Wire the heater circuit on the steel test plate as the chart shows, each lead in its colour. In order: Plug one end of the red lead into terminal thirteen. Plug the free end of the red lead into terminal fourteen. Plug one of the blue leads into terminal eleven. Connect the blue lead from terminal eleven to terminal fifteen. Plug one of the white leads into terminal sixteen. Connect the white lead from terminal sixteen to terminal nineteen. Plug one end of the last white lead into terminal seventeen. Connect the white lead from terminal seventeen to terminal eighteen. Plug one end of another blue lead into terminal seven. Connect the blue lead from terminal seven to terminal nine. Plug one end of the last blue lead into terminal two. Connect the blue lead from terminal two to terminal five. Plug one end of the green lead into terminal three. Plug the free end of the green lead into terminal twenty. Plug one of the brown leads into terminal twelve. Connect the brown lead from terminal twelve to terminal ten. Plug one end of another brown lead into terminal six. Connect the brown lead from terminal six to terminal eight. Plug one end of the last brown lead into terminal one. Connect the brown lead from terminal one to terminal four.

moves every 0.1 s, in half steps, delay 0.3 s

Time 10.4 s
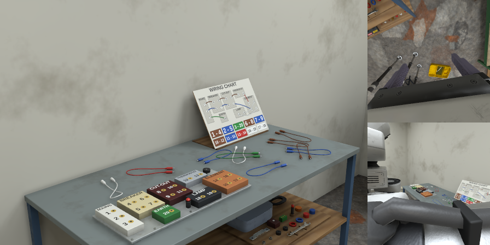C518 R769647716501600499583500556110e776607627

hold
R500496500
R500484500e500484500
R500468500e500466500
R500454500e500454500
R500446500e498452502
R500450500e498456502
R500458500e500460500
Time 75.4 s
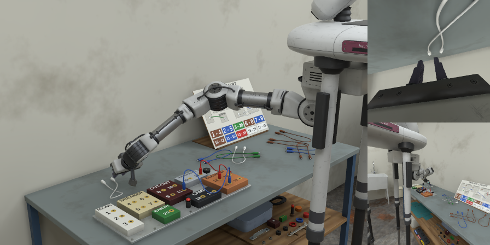C518 R432684657457564563417500444026e530607655

hold
R490506518500502500500
R475512538502506500500
R465522551502508500500
R463528551502506502500
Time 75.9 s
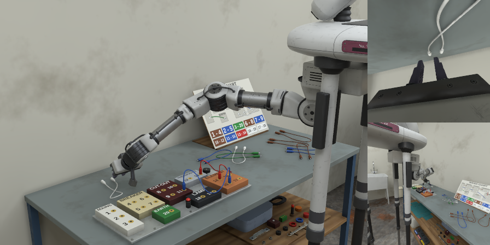C518 R432685657457564563417500444026e530608655

R475534538502504502500e496552480
R490538516e496546484
R500534504
R500524500500500500500
hold
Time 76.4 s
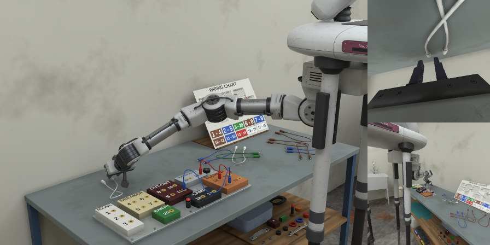C518 R424692668460563566414500448026e529621650

hold
R500508498
R500502498
R500498496
R500496496
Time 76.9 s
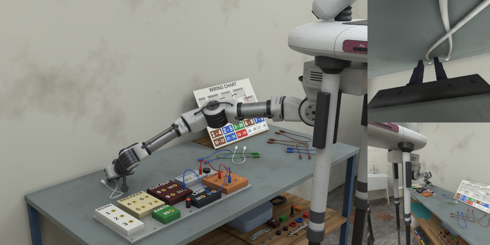C518 R424694668459562567414499448026e529622649

R500502496
R500510498
R500512500
R500510500
hold
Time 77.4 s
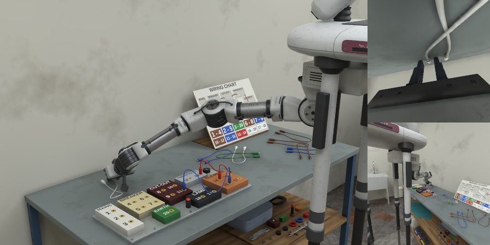C518 R424694667460563566414500448026e528622649

hold
R500508500500500498474
R500506500
hold
hold
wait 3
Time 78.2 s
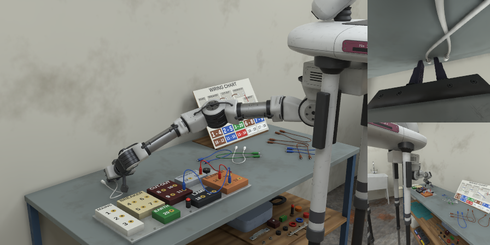C518 R424694667460563567414500448023e528622648

hold
hold
R502486504
R502464504498502498500
R500440502492510496500
R500434500488518494500
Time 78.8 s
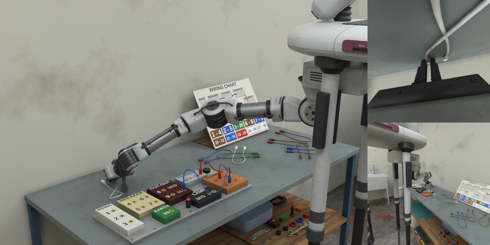C518 R424694667460563567414500448010e529622649

R500448500486518494500
R500470502488516494500
R500486502494510496500
hold
hold
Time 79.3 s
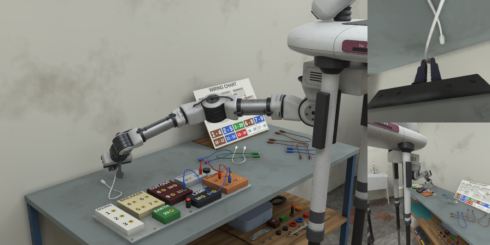C518 R424681667470570565409500458010e527616647

hold
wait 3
R500498500
hold
hold
hold
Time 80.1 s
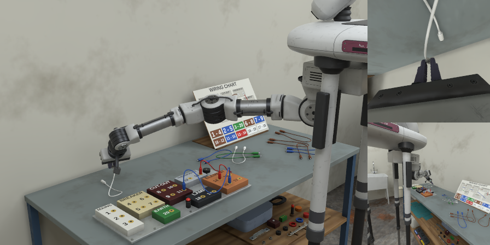C518 R424680667473571564408500461010e527617645

hold
B500497500
B500492500
R500500500 B500487500
B500483500
B500479500
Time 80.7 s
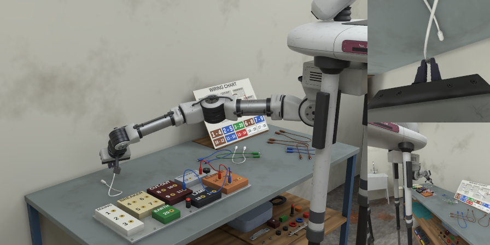C518 R424679668473571565408500461010e528616646

B500475500
B500472500
B500469500
B499466500
B499463500
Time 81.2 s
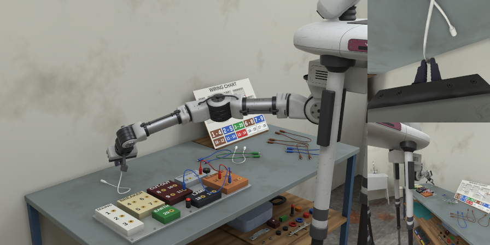C518 R432680675473571564408500461010e536617654

B500460501
B500458501
B500457500
B500456500
B500455500
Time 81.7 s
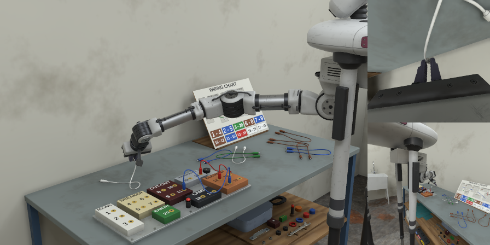C518 R446679687472571564408500460010e551617667

B499454500
B499454500
B500455500
B500456500
B500458500
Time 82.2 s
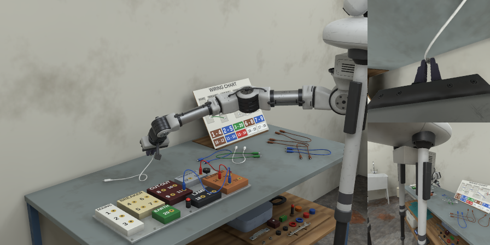C518 R464680704472571564408500460010e569617683

B500459500
B500461500
B500463501
B500467501
B499470500
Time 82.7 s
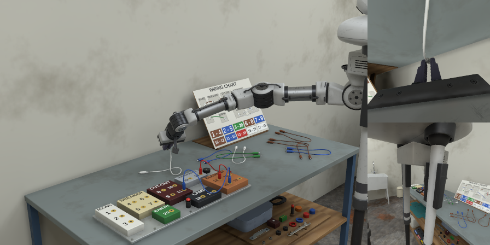C518 R481679719472571564408500460010e585617698

B499473500
B500476500
B500480500
B500484500
B500489500
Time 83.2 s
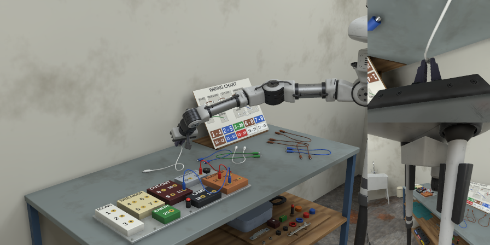C518 R493679729472571564408500460010e596617708

B500493500
hold
hold
hold
hold
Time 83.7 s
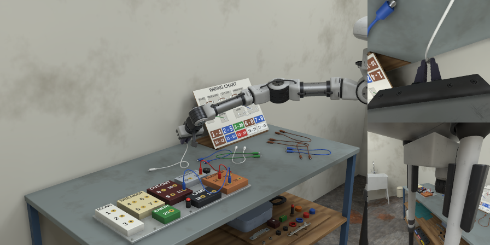C518 R498679734472571564408500460010e601617712

hold
hold
hold
hold
R516500492494506498500
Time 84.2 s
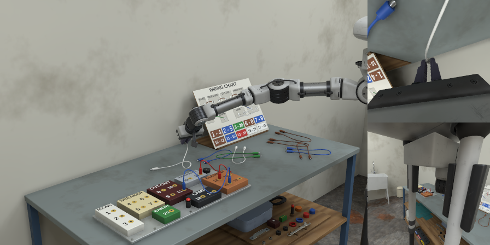C518 R498679734472571564408500460010e600617712

R536500485488516496500
R556498475480526494500
R573498467472534492500
R585498463466540493500e519476552
R591498462464544495500
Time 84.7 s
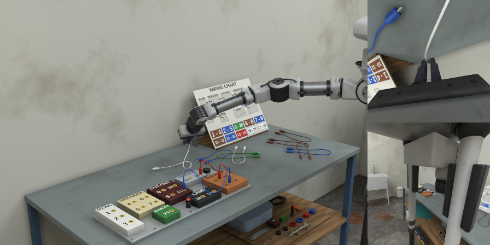C518 R503680732478575562406500467010e602614716

R589498462462546497500
R585500461460546499500
R581500463460546501500e547502575
R577498465460548505500
R571496467460548509500
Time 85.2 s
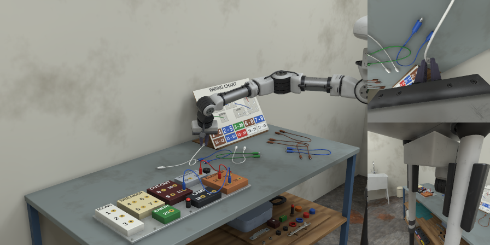C518 R525679722500592540400499504010e609611733

R567498467462548513500
R559496463464548517500e575526573
R551488457464548519500e573526563
R543480447466546521500e573528555
R533472437468546525500
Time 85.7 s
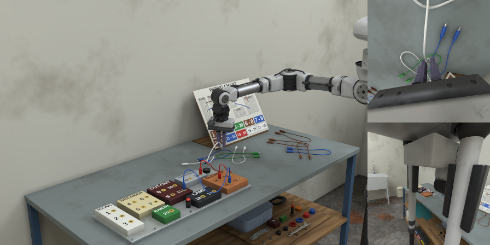C518 R544679713501600506411499545010e626615753

R519462424472546526500
R507450416476544526500
R494442408480540528500e498502498
R484440402482536528500e478496486
R478444396486534526500e456494471
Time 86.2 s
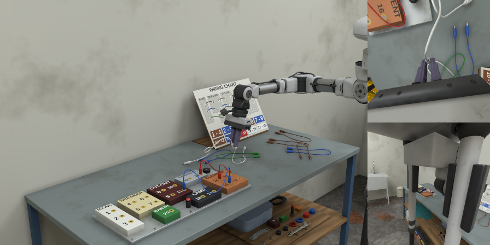C518 R553672697477596482437500578010e640622762

R474456394488534524500e443498459
R472494396490532524500e439514451
R474536406492530524500
R483572434494522518500
R491590462496512510500
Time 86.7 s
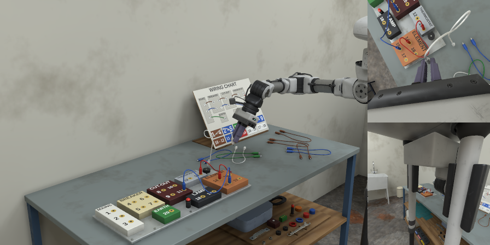C518 R548659671449584482465499594010e628621754

R496582486e500544486
R500558496500502502500
R502530500
hold
hold
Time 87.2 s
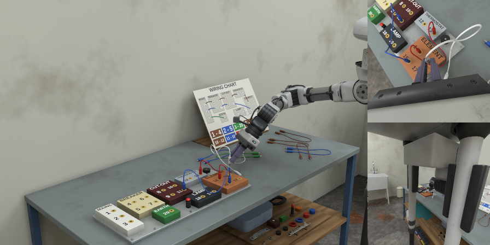C518 R545677658438577486478500598010e624634747

hold
hold
hold
R500500502
hold
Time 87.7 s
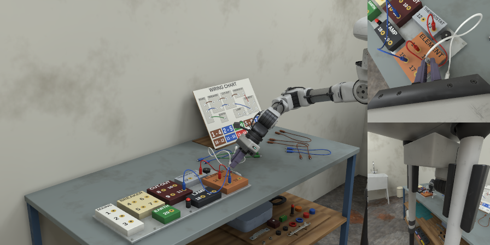C518 R545680658438577486479500598010e624635746

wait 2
R498508496500500498500
R496518494
R496520494
R500516498
R500516500
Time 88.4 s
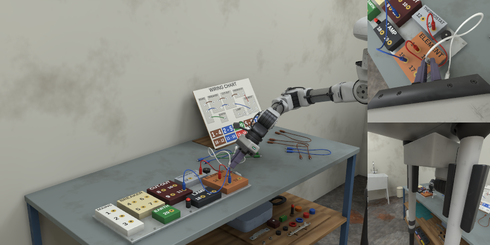C518 R545681658439578486479500598010e624636746

R500520500
R500526498500500498500
R498532500500500496500
R498526500
hold
